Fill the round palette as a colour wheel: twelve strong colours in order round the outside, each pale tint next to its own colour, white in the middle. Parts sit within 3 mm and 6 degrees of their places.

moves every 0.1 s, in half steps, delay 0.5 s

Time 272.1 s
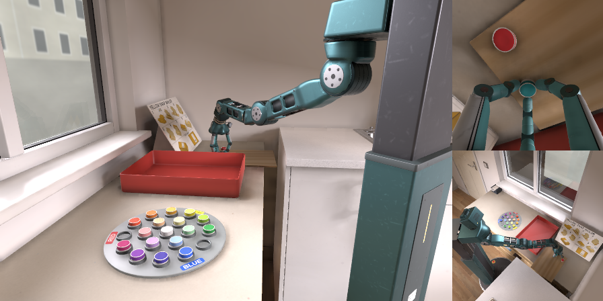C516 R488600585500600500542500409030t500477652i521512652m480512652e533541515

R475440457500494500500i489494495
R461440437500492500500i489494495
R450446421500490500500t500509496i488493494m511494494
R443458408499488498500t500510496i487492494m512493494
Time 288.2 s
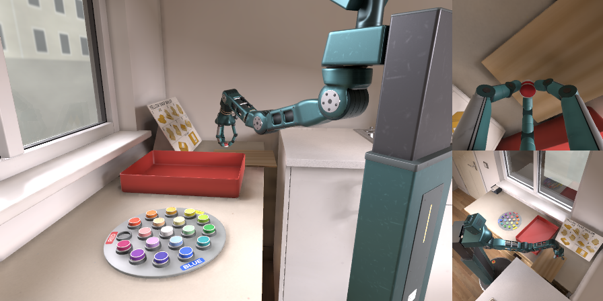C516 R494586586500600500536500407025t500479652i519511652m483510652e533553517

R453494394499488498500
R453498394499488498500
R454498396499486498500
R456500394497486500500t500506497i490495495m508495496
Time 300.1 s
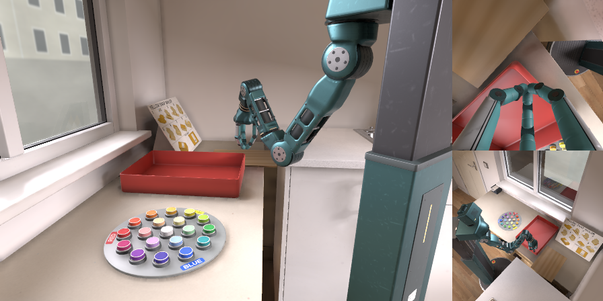C516 R521577532499600500513500401000t500492653i507504653m493504653e552571483

R513552505502504499500m505497497
R504546502
R500542500
R500534500500500500500
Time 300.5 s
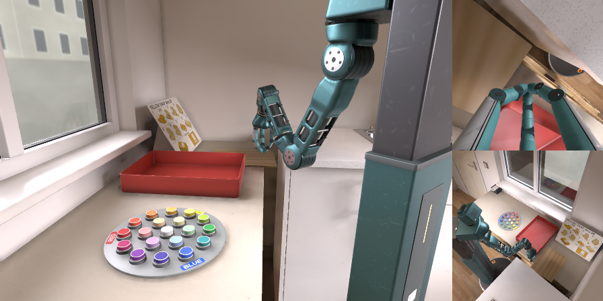C516 R537586539500600500498500400000t500492653i507504653m493504653e562575480

R500526500t500504497
R500516500
R500510503
R499504513500502500500t500504498i495497497
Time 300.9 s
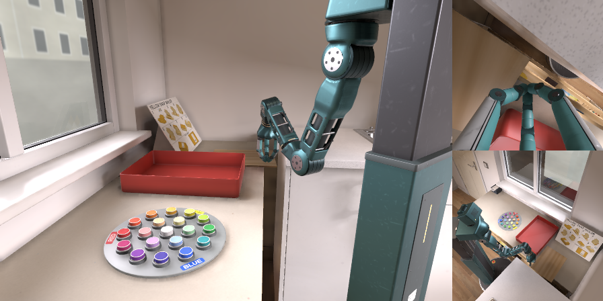C516 R540596540500600500495500400000t500493653i507504653m493504653e565577475

R500502524
R495500531
R489500530t500503498
R481500533t500506497i491495494m509495495
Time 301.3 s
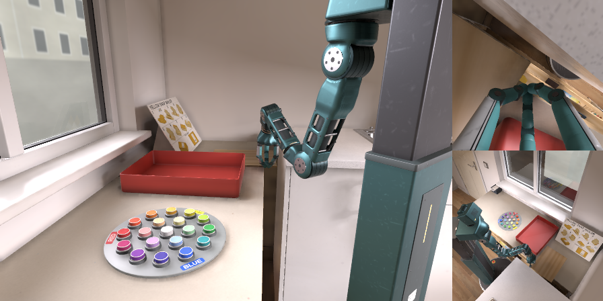C516 R540601540500600500495500400000t500492652i507504653m493504653e566578473

R477500540500498500500t500502498i495497497m505497497
R469500551
R467502557
R465502558500498500500t500507496i490494493m511494493
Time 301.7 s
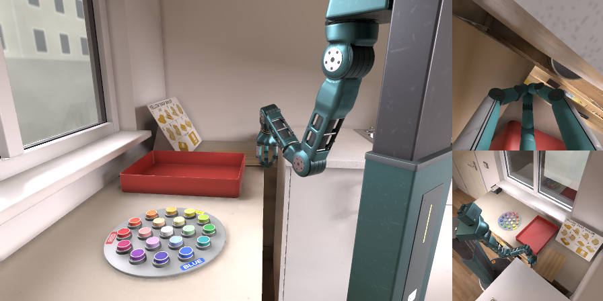C516 R540602545500600500494500400000t500493652i507504653m493504653e564577477

R465502558t500511494i484491489m516491489
R464502560503498500500t500504498i493496495m507496496
R465502558503498500500t500501500i497498498m504498498
R469502553m503498498
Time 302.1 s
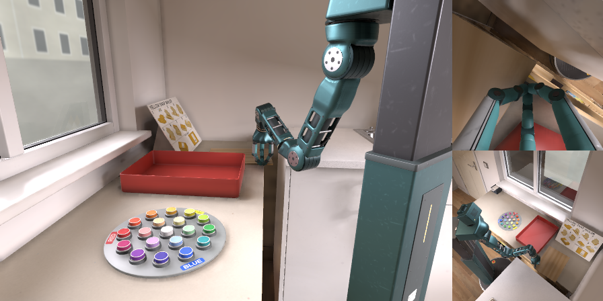C516 R535602553500600499494500400000t500493651i507504653m493504653e560573485

R474502547501498502500t500500499
R481502535t500511493i483490488m517490488
R487502524t500521485i471483474m529483475
R494500509500500500500t500524482i468482469m532482470
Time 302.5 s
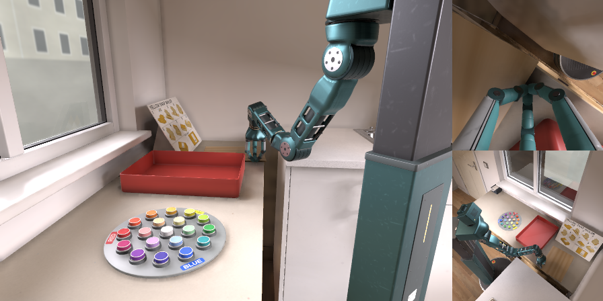C516 R528602565500600500496500400000t500494651i507504652m493504652e555566494

R497496500t500517488i475486479m525486479
R500486493t500494502i503502502m499501502
R500476490t500493502m498501502
R500466490500498500500
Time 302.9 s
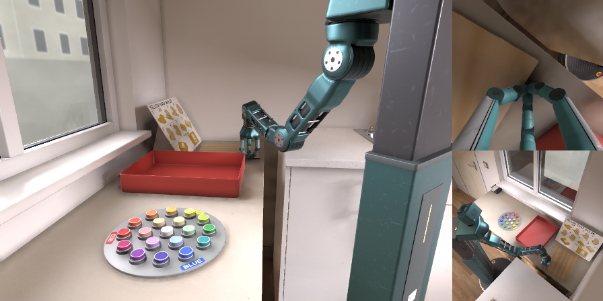C516 R523602573500600500497500400000t500494650i506504652m494504652e552561500

R500460493
R502462496i499500500m501500500
R500472497t500500501m501499500
R502486499t500506495i488493491m513493491
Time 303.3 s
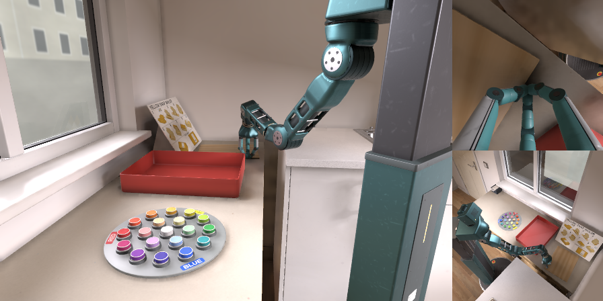C516 R522600573500600500497500400000t500492650i507504652m493504652e552561500

Rt500518488i474485478m526485478
Rt500526481i466481466m534480465
Rt500520486i471483471m530483470
Rt500513491i477487480m523486479
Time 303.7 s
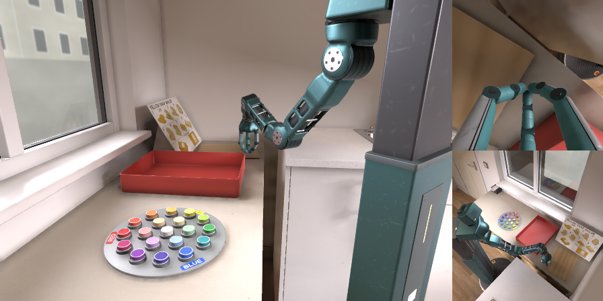C516 R522592572500600500498500400004t500487651i508505653m493504653e551560501

Rt500506496i485491488m516491487
Rt500500499i493496495m508495494
Rt500494503i501500500m500500499
Rt500494503i502501500m499500500
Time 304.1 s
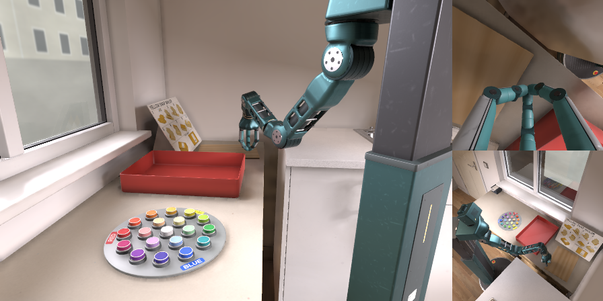C516 R523591572500600500498500400000t500493648i505503650m495503651e551560501

hold
Rt500505498i493496495m508496495
Rt500518490i479488483m521488483
Rt500527482i469482470m531482469
Rt500520487i474485475m527485474
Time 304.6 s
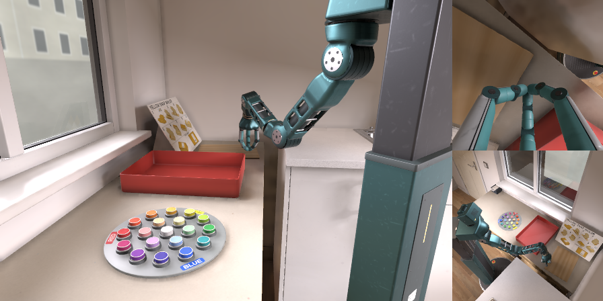C516 R523591572500600500498500400002t500488650i508504651m493504651e551560501

Rt500512492i481489484m520488483
Rt500506496i488493491m513493490
Rt500500499i496498497m505497496
Rt500493502i504502502m497502501
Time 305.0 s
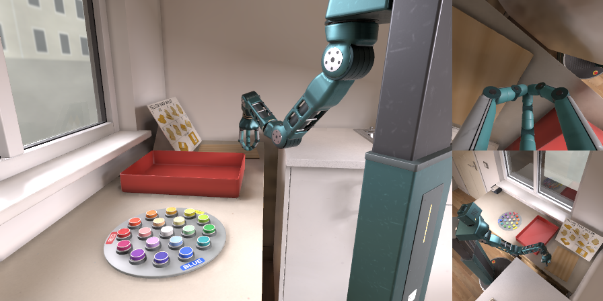C516 R523591572500600500498500400000t500493648i506503648m495503649e551560501

hold
Rt500496502m498501501
Rt500508497i488493493m512493493
Rt500521489i474485480m525485480
Rt500526482i469482470m531482470
Rt500520486i473484474m527484474
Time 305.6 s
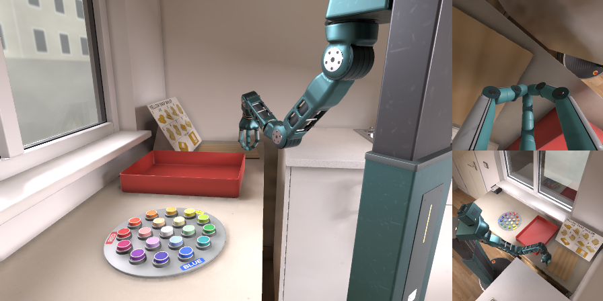C516 R523591572500600500498500400002t500489649i508505649m493504649e551560501

Rt500513491i479488483m521488482
R500498500t500509494i484491488m516490487
R500492500t500502497i492496493m508495493
R500484500t500487502i511506501m489506501
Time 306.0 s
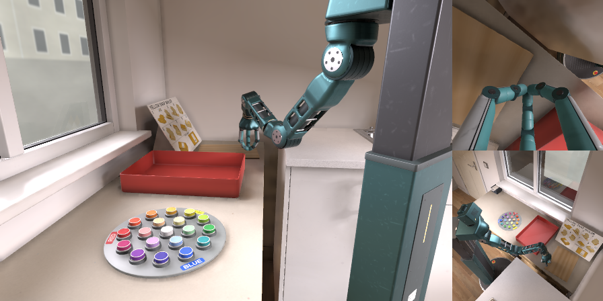C516 R523591572500600500498500400000t500492648i506503648m495503649e551560501

R499472498t500475504i525514504m475515504
R500462497t500475504i526515505m473515505
R500452497t500485503i518510504m481511504
R504448495t500496501i507504501m493504501
R504448492i501500500m499500500
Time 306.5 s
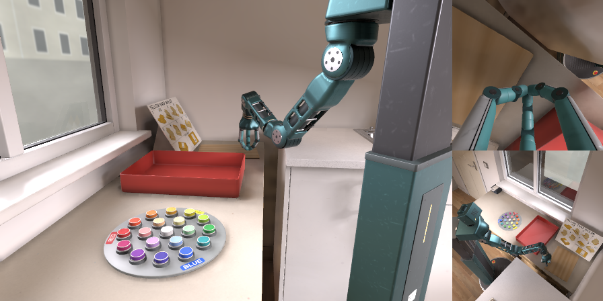C516 R523590572500600500498500400000t500491647i506504648m494503648e551560501

R505450489t500501500i498499500m502499500
R505456489t500501500
R505464489t500501500i498499500m502499500
R503472491t500501500i498499500
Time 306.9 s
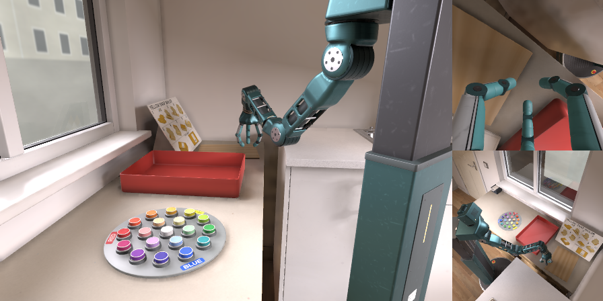C516 R523582571500600500498500400053t500466652i531518652m469518653e550557503

R503480493m501499500
R502488496
R502494496t500501500m501499500
hold
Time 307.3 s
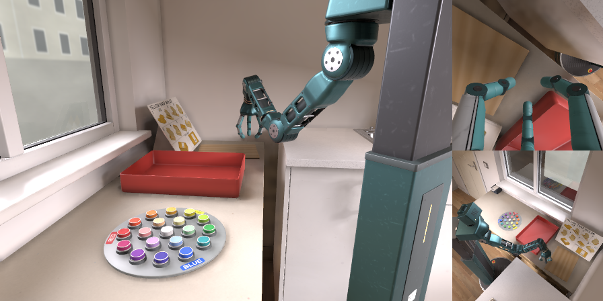C516 R524573569500600500498500400050t500467652i529517652m471517653e548555505

Ri499500500
R500500500i499499500m501499500
hold
hold
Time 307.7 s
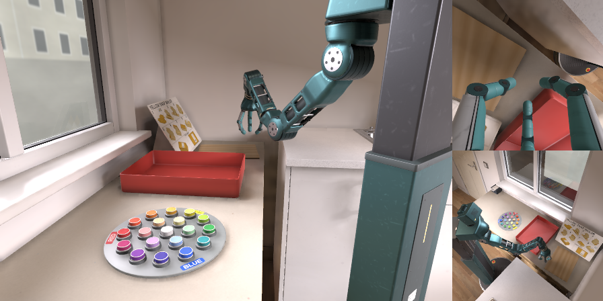C516 R524569568500600500498500400048t500468652i528516652m472516653e548554506

hold
hold
hold
hold
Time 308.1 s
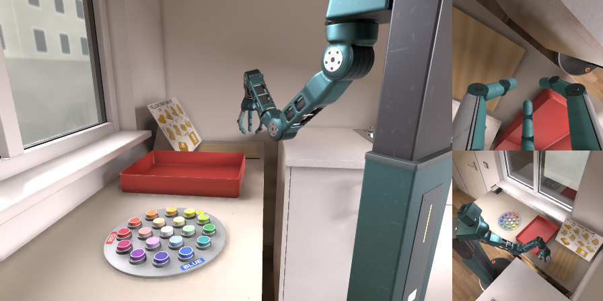C516 R524569567500600500498500400046t500469652i527516652m473516653e548554506

hold
hold
hold
hold
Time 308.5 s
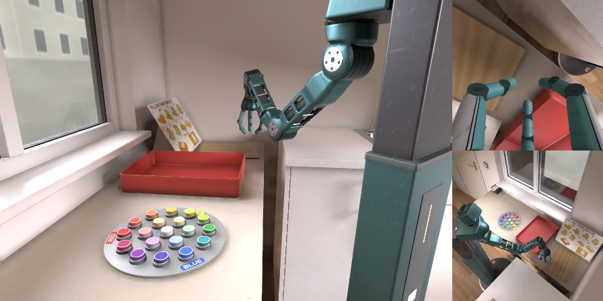C516 R524569567500600500498500400045t500469652i527515652m473515653e548554506

done
